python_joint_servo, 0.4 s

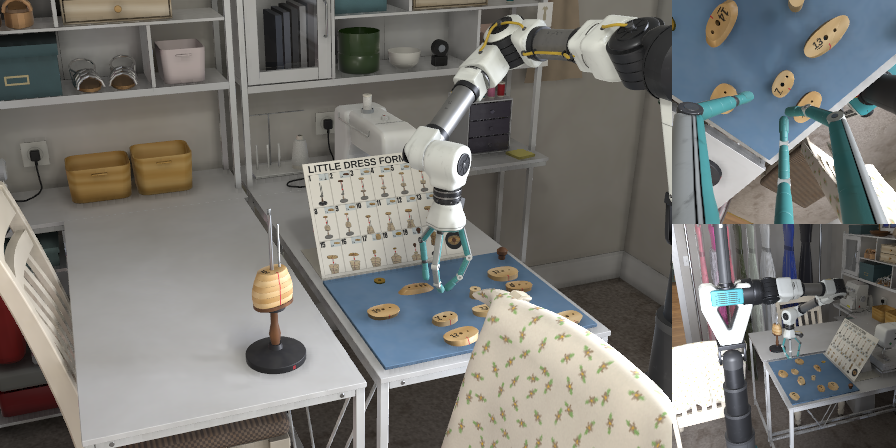R joints 55 85 -91 111 -108 58 108, 310 -406 874, 0 0 -100, -23 97 0, 37, tips 0 -58 199, 7 4 199, -8 4 199. Torso joints 512. Base. Camera 1037 1018 1698, -29 -87 -39, -95 32 -1
arm.servo_j([0.964, 1.488, -1.590, 1.938, -1.885, 1.014, 1.884])
arm.gripper.move(0.037)
arm.move_thumb(0.000, -0.058, 0.199)
arm.move_index(0.007, 0.004, 0.199)
arm.move_middle(-0.008, 0.004, 0.199)
torso.move(0.512)
base.move(0.000, 0.000, 0.000)

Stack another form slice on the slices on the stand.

arm.servo_j([0.931, 1.430, -1.731, 1.875, -1.978, 0.858, 1.973])
arm.move_middle(-0.007, 0.004, 0.200)
torso.move(0.514)
